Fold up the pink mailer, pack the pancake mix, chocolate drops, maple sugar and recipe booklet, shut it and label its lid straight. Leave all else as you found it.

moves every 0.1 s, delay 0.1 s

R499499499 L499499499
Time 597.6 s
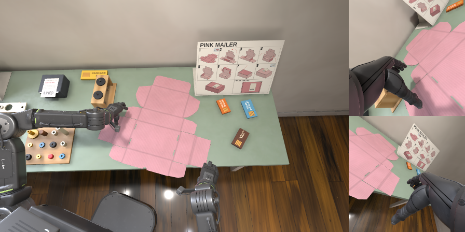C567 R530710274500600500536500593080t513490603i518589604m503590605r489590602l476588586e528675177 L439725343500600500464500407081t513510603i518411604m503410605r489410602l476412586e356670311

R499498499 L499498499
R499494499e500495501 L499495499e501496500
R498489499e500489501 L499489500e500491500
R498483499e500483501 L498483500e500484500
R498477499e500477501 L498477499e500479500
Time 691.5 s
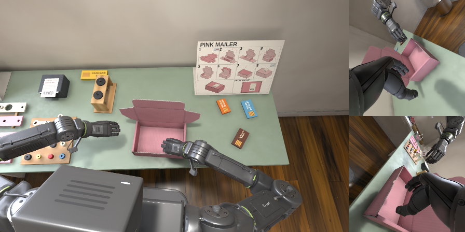C567 R499722304502596527401498517050t512508605i517571605m504571606r489571602l477573591e584678254 L430712320502595531400502500050t512492605i517429605m503429606r490429602l477428592e346649270

B518552508
R500499499 B520557509
B522562510
B523565510
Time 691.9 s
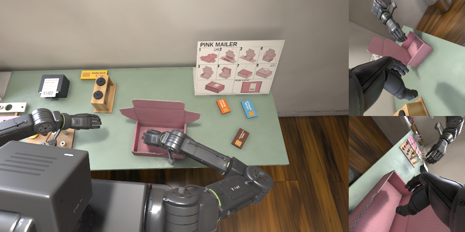C567 R477722314501596527401497514050t512508605i517571605m504571606r489571602l477573591e564678265 L408712328501595531400502498050t512492605i517429605m503429606r490429602l477428592e325649276

B523567510
B524569510
L500499498 B524569511
B524568511
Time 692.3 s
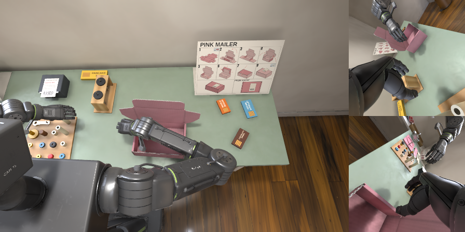C567 R447722326501596527401498512050t512508605i517571605m504571606r489571602l477573591e536678279 L378712338501595531400502495050t512492605i517429605m503429606r490429602l477428592e297649284

B522565510
B522563509
B520559509
B519554509
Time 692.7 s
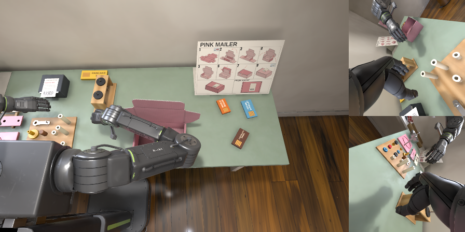C567 R418722337500596527400498509050t512508605i517571605m504571606r489571602l477573591e508678293 L348712347500595531400503492050t512492605i517429605m503429606r490429602l477428592e269649290

B517547508
B515541506
B512534505
B509526504
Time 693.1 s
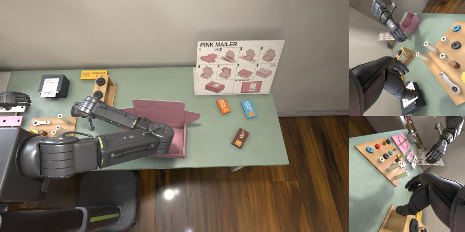C567 R396722345500596527400498506050t512508605i517571605m504571606r489571602l477573591e487677302 L325712353499595531401503490050t512492605i517429605m503429606r490429602l477428592e249649295

B506517503
B503509501
hold
hold
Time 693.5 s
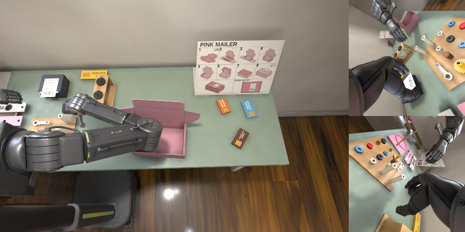C567 R387722347500596527400498506050t512508605i517571605m504571606r489571602l477573591e479677306 L317712356499595531401503489050t512492605i517429605m503429606r490429602l477428592e240649296

hold
hold
hold
R496501506500507501500t500496500i500504500m500504500r500504500l500501501
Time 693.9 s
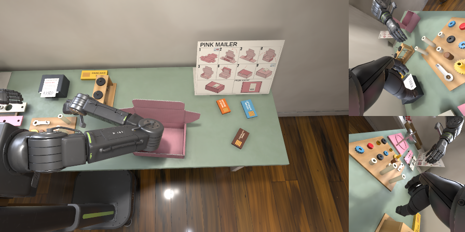C567 R388722347499596527400498506050t512508605i517571605m504571606r489571602l477573591e479678306 L318712355499595531401502489050t512492605i517429605m503429606r490429602l477428592e240649296

R493503512500515503500t500491500i500509500m500509500r500510500l500506499
R490505520500524505500t501488500i500511500m500511500r500511500l500507498
R488507525499530506500l500508497
R486507528499533507500
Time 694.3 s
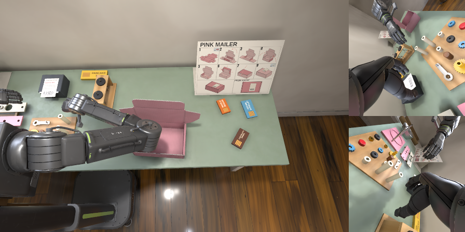C567 R386723350500596527402496517066t512500605i517579606m504578606r489579602l477578591e477681306 L317712355499595531401502489050t512492605i517429605m503429606r490429602l477428592e240649296

R485507530500534507500t500499500
R486507533500534506500
R488507537500534506500
R492507545500534506500
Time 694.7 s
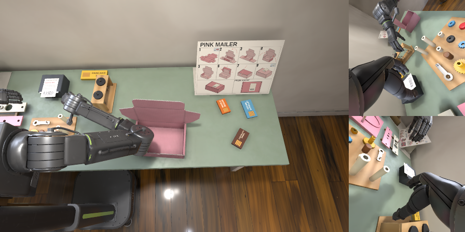C567 R382725360503597525414490550074t513496605i517582605m504582606r489582602l477583589e467692304 L317712355499595531401502489050t512492605i517429605m503429606r490429602l477428592e240649296

R495507553500534506500
R499507562500533506500
R503506570500532506500
R506506575500531506500
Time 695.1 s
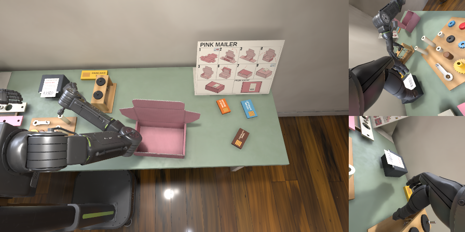C567 R379728375505597522438486577074t513496605i517582605m504582606r489582602l477583589e453700306 L317712355499595531401502489050t512492605i517429605m503429606r490429602l477428592e240649296

R507505578501531506500
R508505580501531506500
R508506579500531506500e449490541
R507512573498528506500e451484542
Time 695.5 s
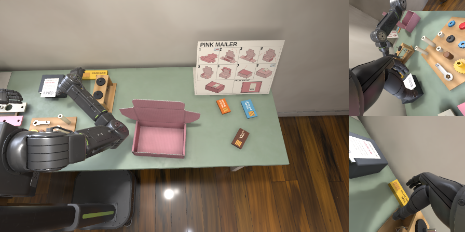C567 R381730399506598519468484593074t513496605i517582605m504582606r489582602l477583589e438702315 L317712356499595531401502489050t512492605i517429605m503429606r490429602l477428592e240649296

R506519564496525506500
R505527544493517505500
R503530524492510504500
R503524509494504503500
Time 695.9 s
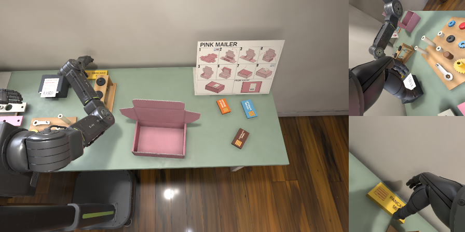C567 R383737421504599512497489599074t513496605i517582605m504582606r489582602l477583589e422696329 L317712356499595531401502489050t512492605i517429605m503429606r490429602l477428592e240649296

hold
R502505500499500501500
hold
hold
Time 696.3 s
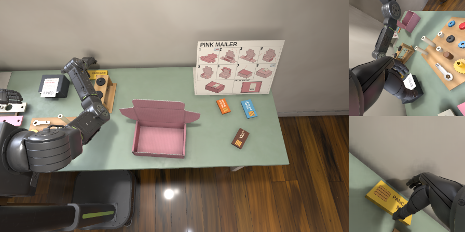C567 R383742422502600507500493600074t513496605i517582605m504582606r489582602l477583589e421695330 L317712355499595531401502489050t512492605i517429605m503429606r490429602l477428592e240649296

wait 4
R502498499
hold
hold
R501499499
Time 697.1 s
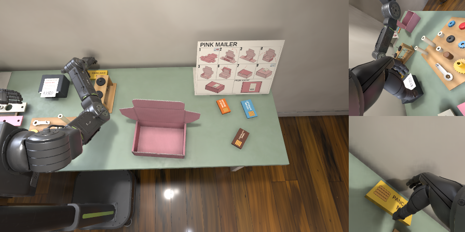C567 R383742423502600507499493600074t513496605i517582605m504582606r489582602l477583589e421695330 L317712355499595531401503489050t512492605i517429605m503429606r490429602l477428592e240649296

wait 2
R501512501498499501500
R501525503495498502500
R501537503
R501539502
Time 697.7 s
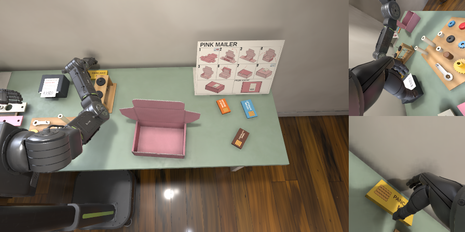C567 R383745423501600505499495600074t513496605i517582605m504582606r489582602l477583589e420694331 L317712355499595531401503489050t512492605i517429605m503429606r490429602l477428592e240649296

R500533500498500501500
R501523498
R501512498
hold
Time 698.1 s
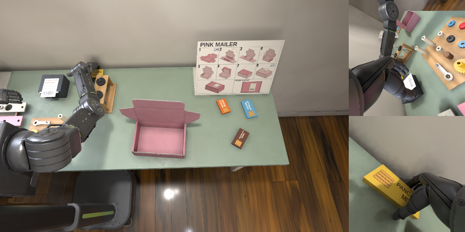C567 R383756424500600502498498600074t513496605i517582605m504582606r489582602l477583589e415692334 L317712356499595531401503489050t512492605i517429605m503429606r490429602l477428592e240649296

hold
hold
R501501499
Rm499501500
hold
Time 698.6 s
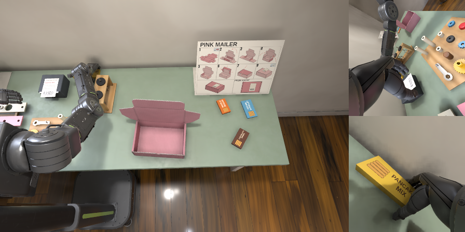C567 R383757424500600502498498600074t513496605i517583605m503582605r489582602l477583589e415692334 L317712355499595531401503489050t512492605i517429605m503429606r490429602l477428592e240649296

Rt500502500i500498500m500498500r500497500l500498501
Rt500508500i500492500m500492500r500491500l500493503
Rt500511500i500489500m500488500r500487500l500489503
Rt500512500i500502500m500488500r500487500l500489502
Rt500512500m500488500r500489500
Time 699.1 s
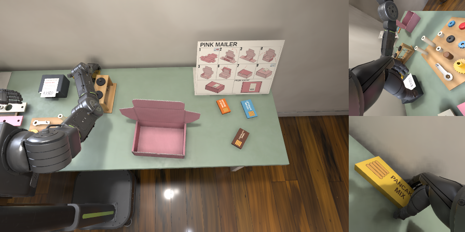C567 R383757424500600502498498600062t512500604i517574606m503574605r489572602l477574592e414691334 L317712355499595531401503489050t512492605i517429605m503429606r490429602l477428592e240649296

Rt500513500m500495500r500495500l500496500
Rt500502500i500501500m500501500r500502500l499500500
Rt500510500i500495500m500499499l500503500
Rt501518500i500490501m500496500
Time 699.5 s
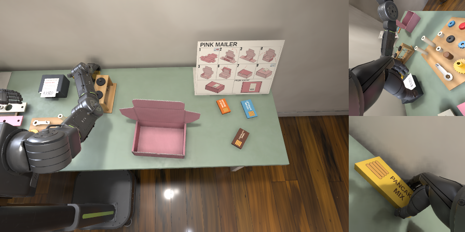C567 R383757424500600502498498600060t513503604i517581606m503570605r489569602l477569592e414691334 L317712355499595531401503489050t512492605i517429605m503429606r490429602l477428592e240649296

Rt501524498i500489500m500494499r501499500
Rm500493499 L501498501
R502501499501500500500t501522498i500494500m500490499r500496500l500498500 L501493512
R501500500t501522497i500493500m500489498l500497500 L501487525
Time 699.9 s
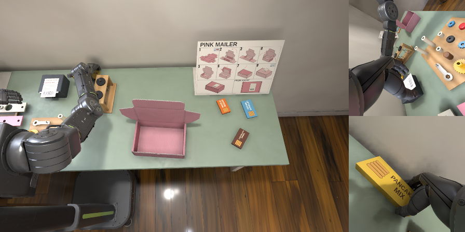C567 R383757423500600501498499600053t513506605i517573606m503571605r490570602l477572592e414691334 L317711356499595531401503489050t512492605i517429605m503429606r490429602l477428592e240649297

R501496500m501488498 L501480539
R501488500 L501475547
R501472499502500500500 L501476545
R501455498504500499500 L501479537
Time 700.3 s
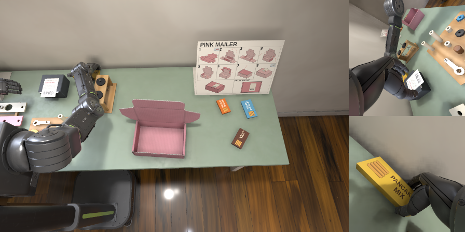C567 R383755424500600502498498600053t514506604i517573606m503571605r489569602l477569592e415692334 L317706367499595530401502489050t512492605i517429605m503429606r490429602l477428592e242650302

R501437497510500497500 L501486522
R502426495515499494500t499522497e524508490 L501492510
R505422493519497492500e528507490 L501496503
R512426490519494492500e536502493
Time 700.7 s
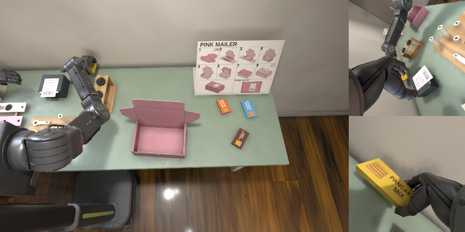C567 R384737424504599512497488599053t514506604i517573606m504571605r489569602l477569592e421695330 L317702375499595531401503489050t512492605i517429605m503429606r490429602l477428592e244651307

R526437486516489492500e549498491
R540450482511482492500e563494488
R556465477506475492500e579486482
R568475473502470492500
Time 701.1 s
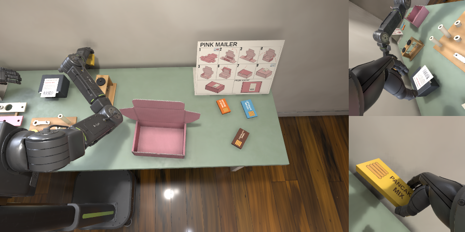C567 R391718421510595529483472595053t514506604i517573606m504571605r489569602l477569592e435695327 L317702376499595531401503489050t512492605i517429605m503429606r490429602l477428592e244651308

R576481470500466492500t498522497
R580484469498465491500
R581484469498464491500
R581485469497464491500
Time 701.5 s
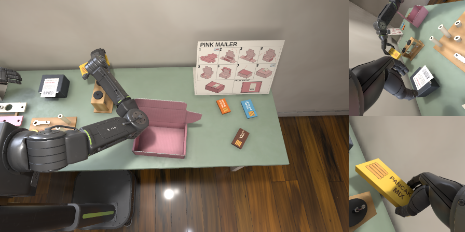C567 R417712411508594533444477580053t513506604i517573606m504571605r489570602l477569592e469682317 L317702375499595531401503489050t512492605i517429605m503429606r490429602l477428592e244651308

R582485469497465492500
R583484470498465492500
R584483470498466493500
R582482471499465493500
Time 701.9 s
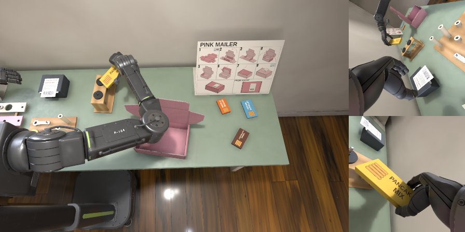C567 R439709402505595532419485557053t513506604i517573606m504571605r489570602l477569592e483667309 L317702375499595531401503489050t512492605i517429605m503429606r490429602l477428592e244651308

R581482471499464493500
R578484471498464493500
R568485474498469493500
R554488479499475495500
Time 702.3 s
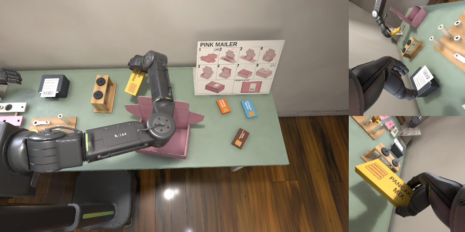C567 R464704394501595532403493523053t513506604i517573606m504571605r489570602l477569592e489658303 L317702375499595531401502489050t512492605i517429605m503429606r490429602l477428592e244651308

R534492486499484497500
hold
hold
hold
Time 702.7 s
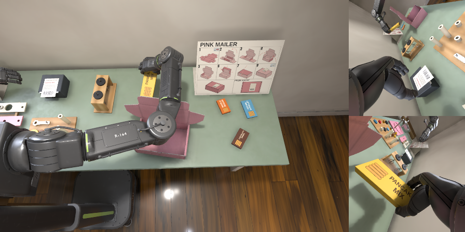C567 R475702389498595531400496506053t513506604i517573606m504571605r489570602l477569592e490657304 L317702375499595531401502489050t512492605i517429605m503429606r490429602l477428592e244651308

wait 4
L499499499
R498499498
hold
hold
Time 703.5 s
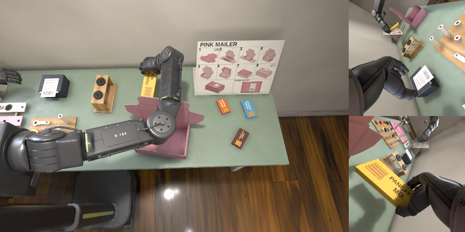C567 R475702389499595531400497506053t513506604i517573606m504571605r489570602l477569592e490657304 L317702375499595531401502489050t512492605i517429605m503429606r490429602l477428592e244651308

L499500499
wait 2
B500498499
B499493498
B498485496
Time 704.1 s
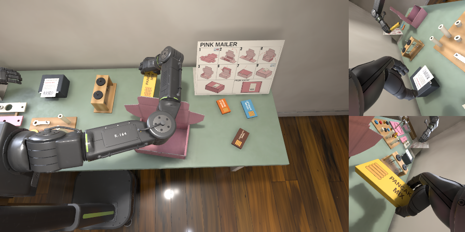C567 R475702389499595531400497506053t513506604i517573606m504571605r489570602l477569592e491657304 L318702376499595531401503489050t512492605i517429605m503429606r490429602l477428592e246651308

R502499499 B498476494
R504500498500500500500 B497467491
B496459488
B495453486
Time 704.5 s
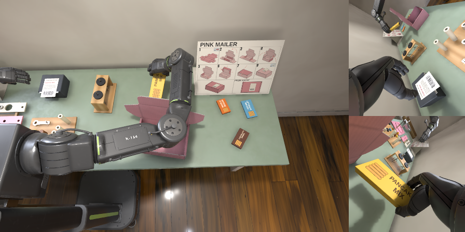C567 R488702386500595531400497508053t513506604i517573606m504571605r489570602l477569592e499657301 L330702376500595531400503491050t512492605i517429605m503429606r490429602l477428592e254651309

B495447485
B494442484
B494438483
B493436482
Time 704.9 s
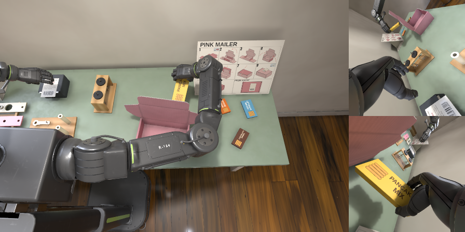C567 R515702379501595531401497512053t513506604i517573606m504571605r489570602l477569592e522656294 L358702375501595531400503495050t512492605i517429605m503429606r490429602l477428592e277651312

B493434482
B493433481
B493433481
B493436482
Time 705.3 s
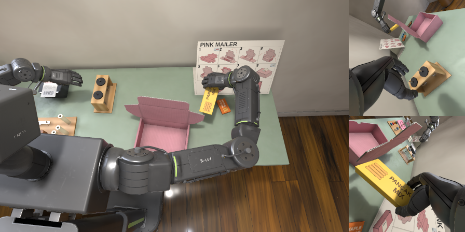C567 R553702367503595531402497518053t513506604i517573606m504571605r489570602l477569592e557656280 L395702373503595531400502501050t512492605i517429605m503429606r490429602l477428592e314651315

B494439483
B494443484
B495448485
B495454487
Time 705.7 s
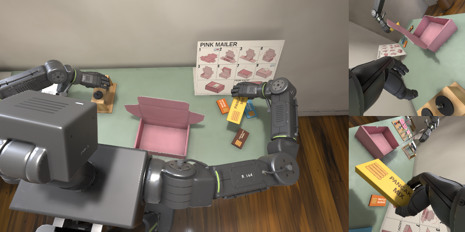C567 R579702357504595531403497522053t513506604i517573606m504571605r489570602l477569592e576656272 L421702370504595531400502506050t512492605i517429605m503429606r490429602l477428592e335651315

B496461489
B497468491
B498476494
B499485496
